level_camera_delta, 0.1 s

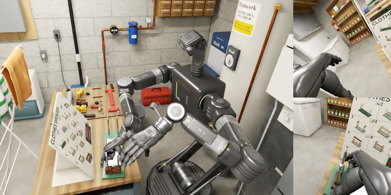R -137 819 680, 5 89 -45, -99 0 -12, 61, tips 15 -5 124, 15 99 125, 7 44 73, -10 39 63, -22 39 57. L -25 609 545, -29 94 -19, 78 34 52, 96, tips 15 12 123, 21 -106 124, 4 -106 125, -13 -107 122, -28 -104 102. Base. Camera 881, 2 54 84, 100 -3 0

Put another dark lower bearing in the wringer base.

R486479529500502500500t500500500i500500500m500500500r500500501l500500502 L500500500 B500500500
